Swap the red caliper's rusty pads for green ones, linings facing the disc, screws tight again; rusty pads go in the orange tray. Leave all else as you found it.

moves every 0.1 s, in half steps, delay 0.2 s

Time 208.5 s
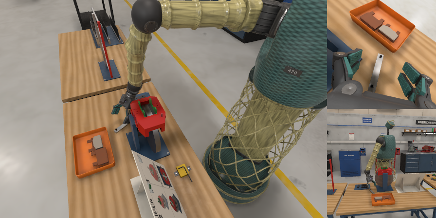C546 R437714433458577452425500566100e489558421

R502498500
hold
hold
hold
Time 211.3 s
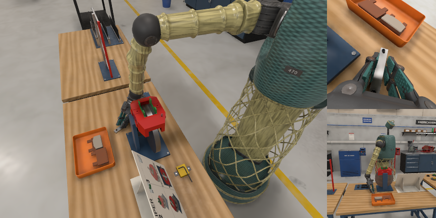C546 R437727432457576452425500566023e488571421

R500436500500502500500
R502414500500504500500e506420499
R502392500500508500500e512394499
R500376500500510500500e521376495
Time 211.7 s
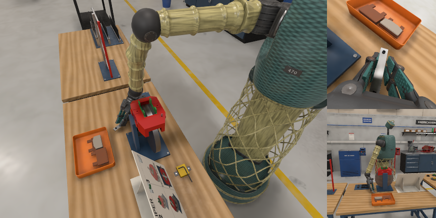C546 R437720432457576452425500567023e488564420

R500368498500512500500e529374493
R500366498500514500500e536374496
R500368500500514500500e543376499
R500370500500514500500e549380499
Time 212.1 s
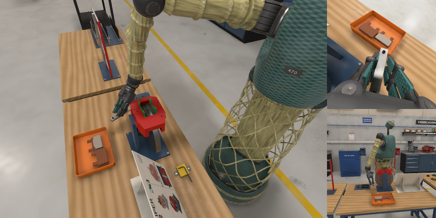C546 R437691432453577456431500573023e495533420

R500368500500514500500e557380499
R502368498500514500500e564382500
R510368492500514500500e571384498
R523374485500514500500e582390490
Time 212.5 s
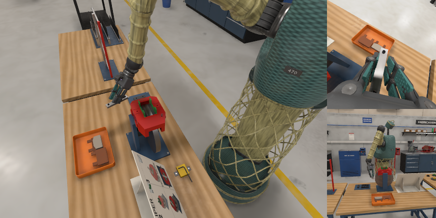C546 R437664433449577461439500579023e506508420

R548392467500516500500e591404469
R571416449500516500500e596422445
R590448435500514500500e595448419
R601478428500510500500e587476405
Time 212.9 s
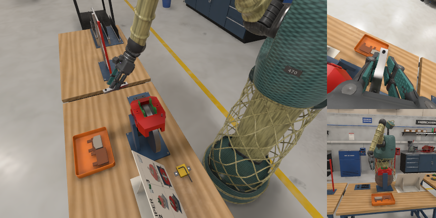C546 R442642429446577466447500585023e520491417

R606496425500508500500e585494395
R602504426500508500500e585502397
R595506431500508500500e582506410
R583508442500506500500e575510424
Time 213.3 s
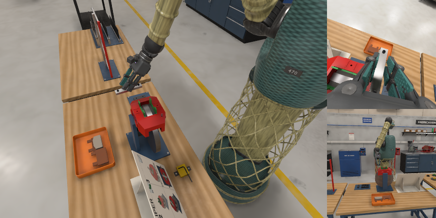C546 R463635415442576471455500589023e540484398

R564522457500504500500e549524436
R544538469
R521544485
R505538495
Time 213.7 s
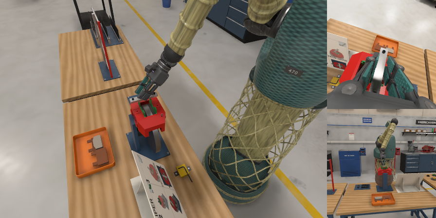C546 R482638402440576474460499592023e557489377

R500520500
hold
R502498500
hold
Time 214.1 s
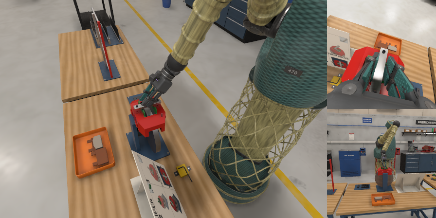C546 R484645401441576474460500592023e555494373

hold
hold
hold
hold
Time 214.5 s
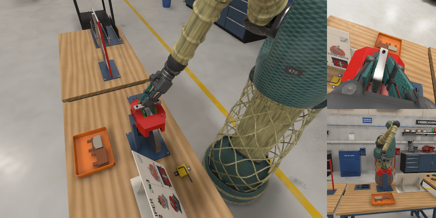C546 R484645401441576474460500592023e555494373

R500504500
R498508500500502500500
R498510500
R500510500
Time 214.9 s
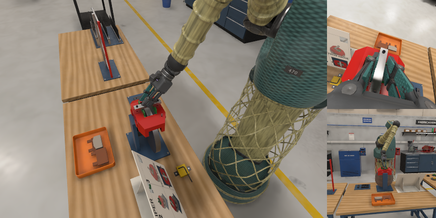C546 R484645401441576474460500592023e554495373

R500508500
R500506500
R500506500
R502506500
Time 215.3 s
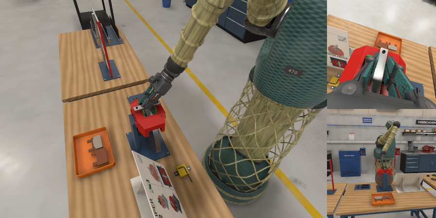C546 R483648401441576475460500592023e553497371

R502504500
R502504502
hold
hold
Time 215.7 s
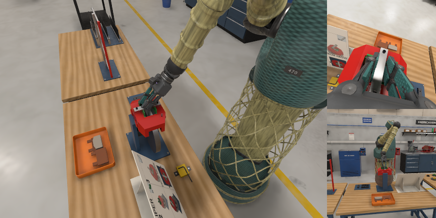C546 R483649401441576475461500592023e552499371

hold
R500500500
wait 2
R502500500
hold
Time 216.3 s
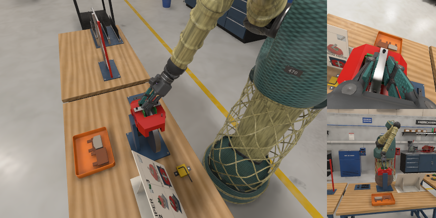C546 R483649401441576475460500592023e552499371

hold
R500502500
hold
hold
R500500500
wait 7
R500500500500500500511
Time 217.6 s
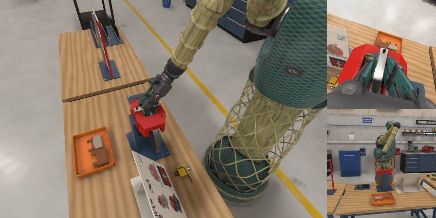C546 R483649401441576475461500592023e552499371

hold
hold
hold
hold
R502498500
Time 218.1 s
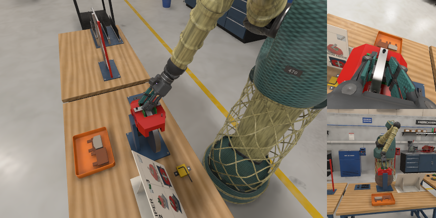C546 R483649401441576475461500592034e552499371

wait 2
R500498500500500500497
R500486500
R502472500
R505452495496502501500
R511440485494506499500e538438532
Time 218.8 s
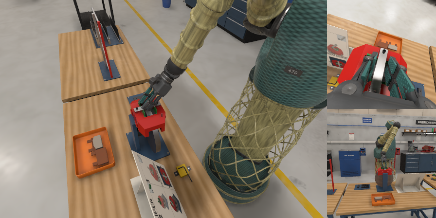C546 R483648401441576475460500592031e554496372

R524454468487514497500e543444525
R537474447478522495500e545464508
R551490425470532494500e539470510
R562496410464538494500e534470513
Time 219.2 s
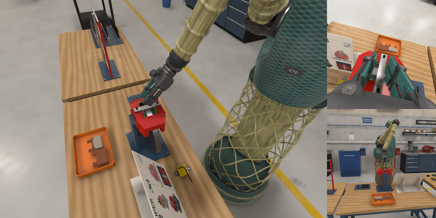C546 R487638396440575473468507594031e563486376

R571502404457540493500e520476516
R575508403456542494500e508490506
R580526410454540494500e479512499
R582546420454534496500e465544473
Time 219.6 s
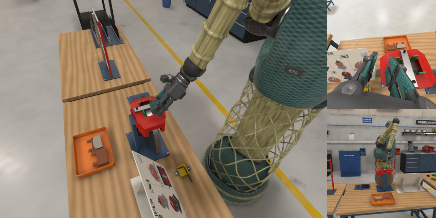C546 R499637380436571471492531595031e568482378

R582570436457528499500e429580465
R582584453460524505500e415612449
R575590469462520506500e435638431
R572596475465516508500e464654414
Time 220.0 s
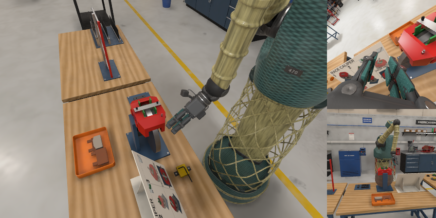C546 R519648362428562467519563576031e558496370

R573596477469512509500e482662418
R573598479469512509500e493668424
R572598482467514507500e504672436
R574602481465516508500e514676444
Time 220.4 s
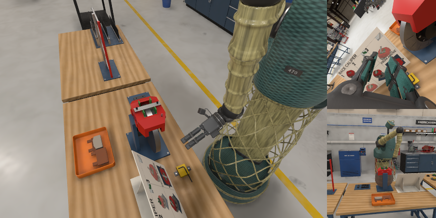C546 R534668356421549463523580555031e553530353

R567606481467514507500e519672457
R557608479471512507500e519666473
R535616484472510504500
R516618488476508503500
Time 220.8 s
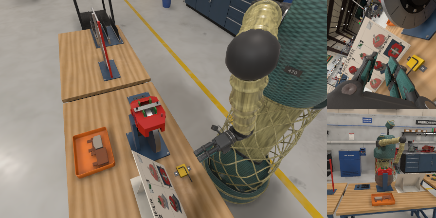C546 R549690352414535462524592531031e556566343

R500610492482506500500
R494594491485504499500e499596515
R490570494489502498500e495568515
R491546498494500499500e496544511
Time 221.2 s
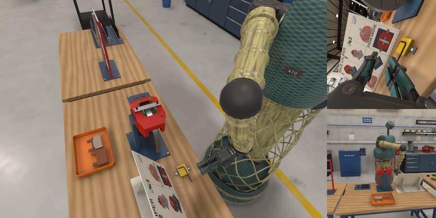C546 R552712350411527463523596515031e558588343

R494524499
hold
hold
hold
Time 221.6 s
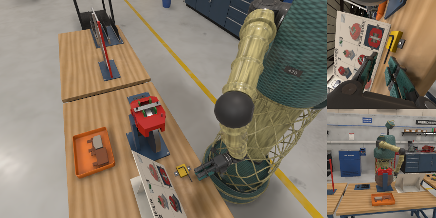C546 R550723349411525462523597510031e558600346

R500500500
hold
hold
R493506497500502500494
R487512495
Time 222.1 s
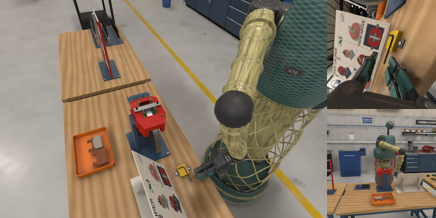C546 R550723349411525462523597510031e558599346

R475518491
R468518487500500498500
R468512487
R471506488
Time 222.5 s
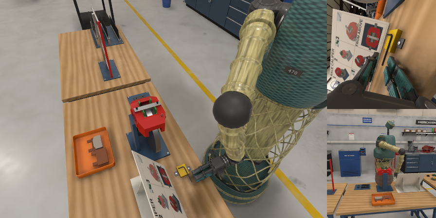C546 R545727347411526463524597510025e556601347

R475502491
R482502492
R491500496
R496500499
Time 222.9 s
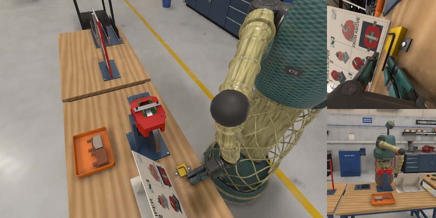C546 R540727345411526463524597510025e555600347

hold
hold
R500500500500500500475
hold
hold
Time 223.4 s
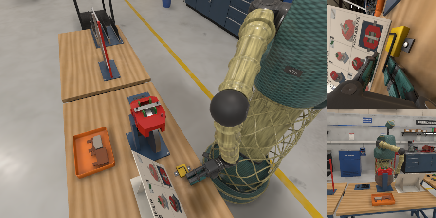C546 R540727345411526463524597510025e555599347

hold
hold
hold
R500486500
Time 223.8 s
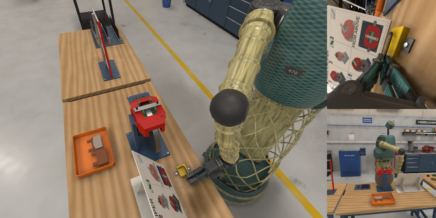C546 R540727345411526463524597510003e555599347

R500468500500502498500
R498442500495504495500
R496418501490506490500e464418506
R490398500480510482500e443392519
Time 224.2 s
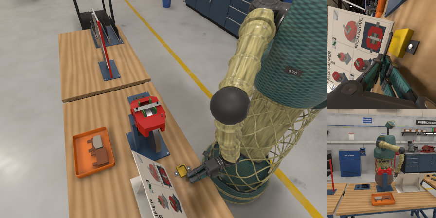C546 R540721345411527463526596508003e553593347

R486382501470516474500e429372532
R486376501467518471500e421364551
R484374502466518469500
R481376506468520466500
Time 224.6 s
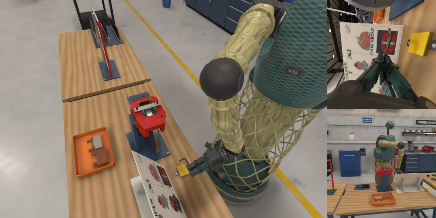C546 R537697345413537466543589487003e539566353

R478376511472520465500e417354605
R471378519477520462500e417354631
R465384526483520461500e420354655
R460388534489518459500e431358675
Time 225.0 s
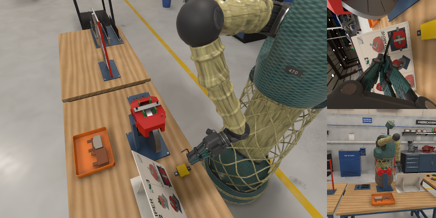C546 R534674347419550469558574465003e526543368

R460398540495516458500e445370691
R459406544501514457500e461384699
R455410547503514458500e479398699
R448416551506514456500e493414698
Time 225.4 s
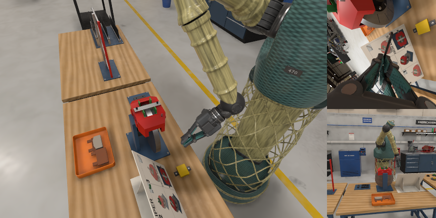C546 R525648355436573476573548452003e509508414

R443426558508514453500e505432694
R434438562510512453500e508456683
R420460571512512452500e501492668
R408484576512510454500e486530649
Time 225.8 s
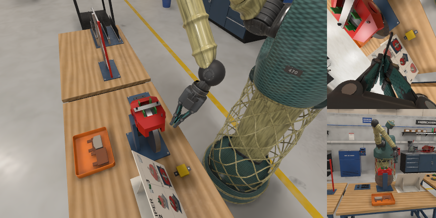C546 R513632367462591485581526447003e508493455

R407508576513508458500e472558621
R415522570514506464500
R431528557512504473500
R452530540508502482500
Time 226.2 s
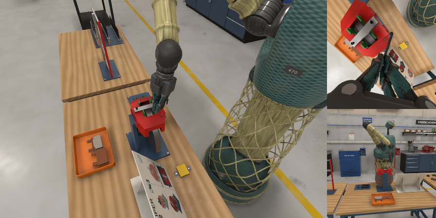C546 R494632383491599495583505444003e503504482

R474532522506502490500
R492528508
R498516502502500500500
hold
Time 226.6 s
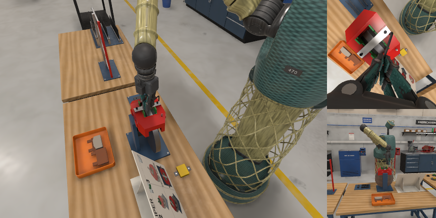C546 R487639389500600500582500443003e499511486

hold
hold
hold
hold
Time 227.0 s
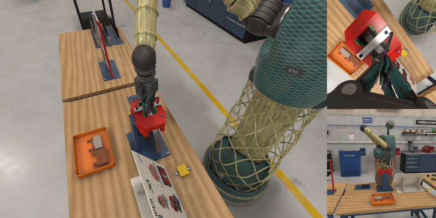C546 R486639389500600500582500443003e499512486

hold
hold
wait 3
R493502506500508500500
R484506512500514498500
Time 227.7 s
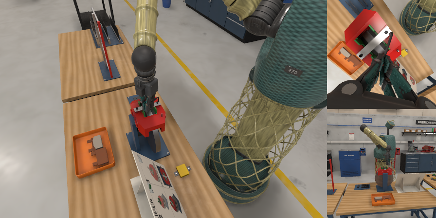C546 R486639389500600500582500443003e499512486

R482510512502514498500
R488514509502510500500
R495510503
hold
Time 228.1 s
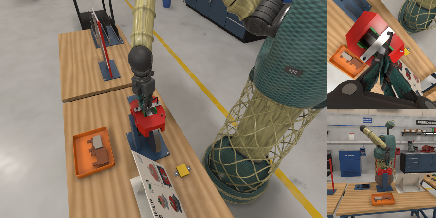C546 R483642391502600500577499436003e498513487

hold
hold
R500502500
hold
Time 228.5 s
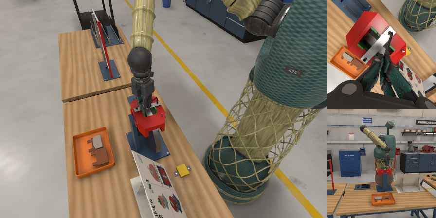C546 R483642391501600501576499435003e498513487

hold
R502502500
hold
hold
hold
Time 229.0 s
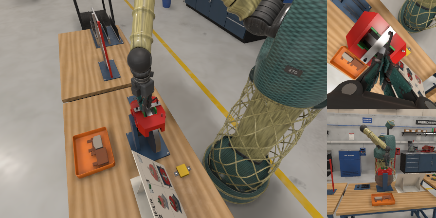C546 R483642391502600501576499435003e498513486

R502500502
R503500503
R503502503
R502502502
R502500502
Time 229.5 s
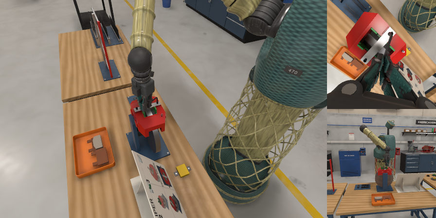C546 R483642392501600501576499435003e498514487

R502500500
hold
R502500498
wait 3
R500500500500502500510
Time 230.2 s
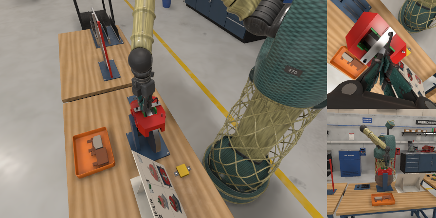C546 R483643392501600501576499435003e498514487

R500500500500502500508
hold
hold
hold
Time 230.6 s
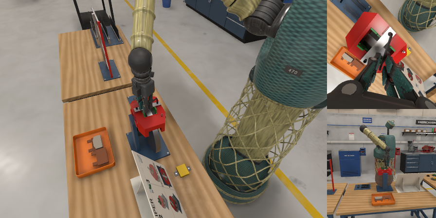C546 R483643392501600501576499435014e498514487

hold
R510498510
R521498522e508494519
R532498534502498500500e512492528
R538498541e514494536
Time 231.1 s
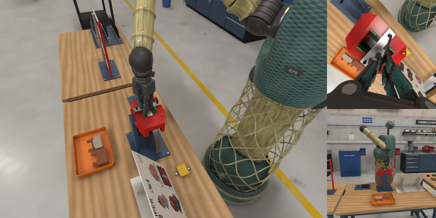C546 R485643394501600501576499435014e499513489

R535498537
R527498527502500500500
R513500513
R505500503
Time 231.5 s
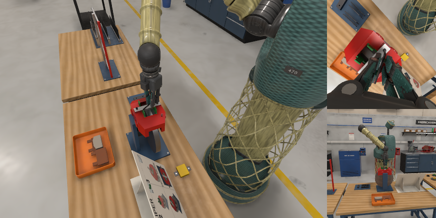C546 R491642401501600501576500435014e501513495

hold
hold
R502498500500500500486
hold
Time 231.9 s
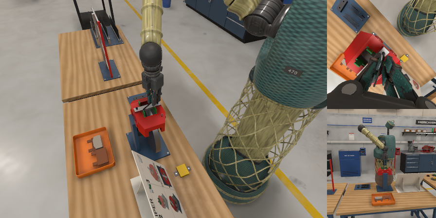C546 R492643402502600502576500436014e502512496

hold
hold
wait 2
R497500507498544502500
R494498512497588505500
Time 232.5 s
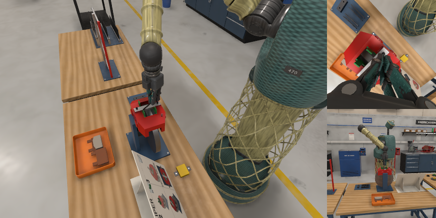C546 R492643402502600502576500435004e502512496

R495498515499608504500e517466492
R498500517500608502500e516460482
R500500516502610502500
R504500518502610502500
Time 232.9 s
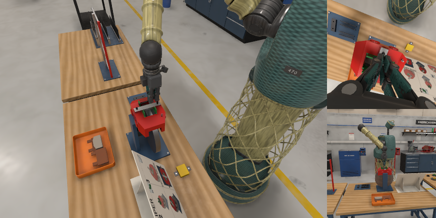C546 R491642405500600499525499403004e505506496

R508500517500612500500e522456470
R512500516500612500500
R515500513502612500500
R516500509502610500500e524446441
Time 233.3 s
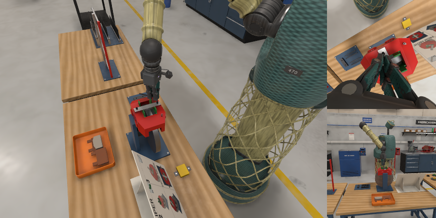C546 R491642408500600499455499411004e508500492

R520500506502612500500e529442428
R519500502502610500500e531446419
R520500498500610500500e532448413
R519500494500610500500e532452407
